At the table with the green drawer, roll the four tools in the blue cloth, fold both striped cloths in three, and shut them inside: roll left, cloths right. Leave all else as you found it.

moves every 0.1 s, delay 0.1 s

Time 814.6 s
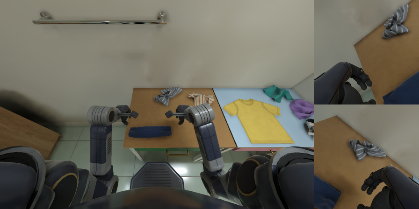C555 R534635314496599490499510599027t515526624i524568625m506568625r490540566l478539559e562635243 L461635314504599491500491400027t515474625i524432626m506432625r490460566l478461559e449636238 E500554

hold
hold
hold
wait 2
B500497500
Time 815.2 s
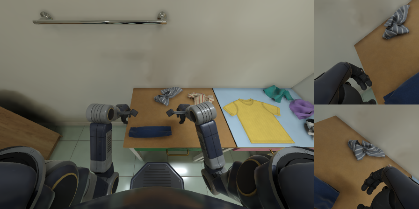C555 R535634314496599490499510599027t515526624i524568625m506568625r490540566l478539559e563635246 L461634314504599490500490400027t515474625i524432626m506432625r490460566l478461559e450636241 E500554

B500489500
B500477500
B500466500
B500456500
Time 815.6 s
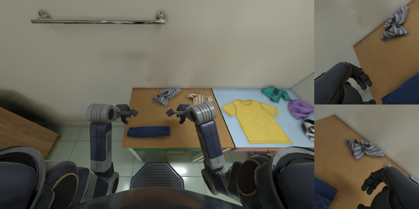C555 R534635318497599490498510599027t515526624i524568625m506568625r490540566l478539559e564636250 L460635317505599490501490401027t515474625i524432626m506432625r490460566l478461559e451637244 E500554

B500448500
B500442500
B500439500
B500438500
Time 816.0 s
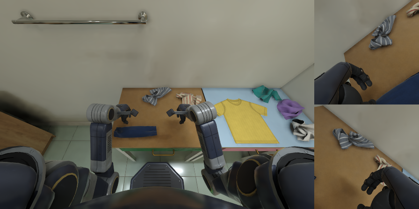C554 R537630320496599490499510599027t515526624i524568625m506568625r490540566l478539559e566632252 L463630320504599490500490400027t515474625i524432626m506432625r490460566l478461559e452632247 E500554

B500439500
B500443500
B500449500
B500457500
